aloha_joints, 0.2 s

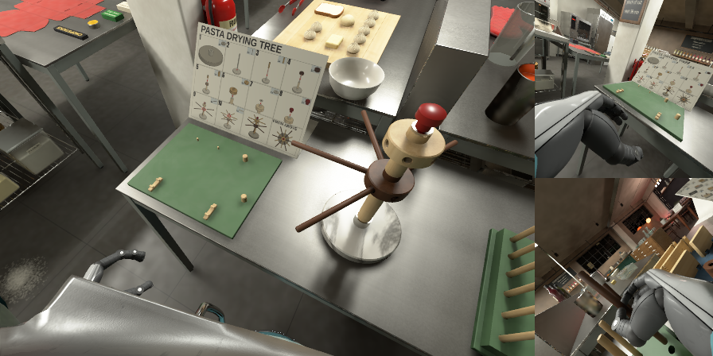R joints -15 30 19 84 4 17 119, 451 -516 161, 90 43 0, 43 -90 1, 0, tips 18 35 106, 20 56 107, 6 44 67. L joints -43 69 -42 113 89 60 30, 202 324 61, 60 -62 -50, -71 -70 1, 54, tips 15 -12 124, 21 -81 125, 4 -81 125. Torso joints 387. Base. Camera 113 19 634, 56 16 -81, 27 -96 0
[-0.748, 1.212, -0.730, 1.971, 1.559, 1.046, 0.527, 0.56, 0.015, -0.012, 0.124, 0.021, -0.081, 0.125, 0.004, -0.081, 0.125, -0.262, 0.531, 0.325, 1.459, 0.076, 0.295, 2.078, 0.00, 0.018, 0.035, 0.106, 0.020, 0.056, 0.107, 0.006, 0.044, 0.067, 0.387, 0.000, 0.000, 0.000]

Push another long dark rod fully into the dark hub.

[-0.748, 1.212, -0.730, 1.971, 1.559, 1.046, 0.528, 0.56, 0.016, -0.012, 0.124, 0.021, -0.081, 0.125, 0.004, -0.081, 0.125, -0.314, 0.509, 0.366, 1.622, 0.029, 0.182, 1.997, 0.00, 0.019, 0.041, 0.103, 0.021, 0.049, 0.103, 0.006, 0.044, 0.064, 0.387, 0.000, 0.000, 0.000]
